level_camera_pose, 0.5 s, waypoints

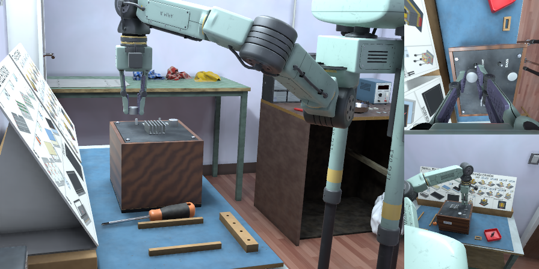R -162 223 1189, 0 100 0, 97 0 23, 22. Base. Camera 441, 1 24 97, 100 -4 0
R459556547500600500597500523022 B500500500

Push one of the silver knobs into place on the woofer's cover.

R461558551500600501596500529000
